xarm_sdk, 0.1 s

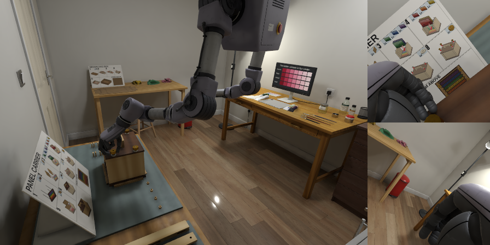R 463 -329 231, 17 -27 -95, 57 -76 32, 12, tips 15 34 124, 22 60 125, 5 61 126, -11 40 66, -27 38 60. L 351 505 193, 0 -1 -100, -42 -91 0, 27, tips 14 -23 125, 22 -66 125, 5 -64 124, -12 -43 56, -28 -41 50. Base. Camera -397 884 669, 60 -70 -39, -75 -66 2
right.set_servo_cartesian([463.2, -328.6, 231.5, 161.3, 1.2, 36.6])
right.set_gripper_position(105)
right.move_thumb(14.8, 33.5, 124.4)
right.move_index(21.6, 60.1, 125.5)
right.move_middle(5.0, 60.7, 125.5)
right.move_ring(-11.3, 40.2, 66.0)
right.move_little(-27.1, 37.8, 59.7)
left.set_servo_cartesian([350.9, 504.8, 192.6, 179.7, -0.3, -25.1])
left.set_gripper_position(238)
left.move_thumb(14.4, -22.8, 124.6)
left.move_index(22.1, -65.5, 124.9)
left.move_middle(5.0, -63.8, 124.4)
left.move_ring(-11.8, -43.0, 55.7)
left.move_little(-27.8, -40.6, 50.4)
base.move(0.0, 0.0, 0.0)

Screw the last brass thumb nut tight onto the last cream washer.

right.set_servo_cartesian([463.4, -328.0, 231.4, 161.4, 1.2, 36.6])
right.set_gripper_position(108)
right.move_thumb(14.9, 33.3, 124.4)
right.move_index(21.7, 60.0, 125.5)
right.move_middle(5.0, 59.9, 125.6)
right.move_ring(-11.4, 40.1, 65.5)
right.move_little(-27.4, 37.8, 59.8)
left.set_servo_cartesian([347.5, 515.4, 192.7, 179.9, -0.4, -25.1])
left.set_gripper_position(171)
left.move_thumb(14.6, -24.8, 124.0)
left.move_index(22.1, -68.7, 125.1)
left.move_middle(5.0, -67.1, 124.5)
left.move_ring(-11.7, -43.1, 55.7)
left.move_little(-27.5, -40.2, 50.8)
base.move(0.1, 0.0, 0.0)
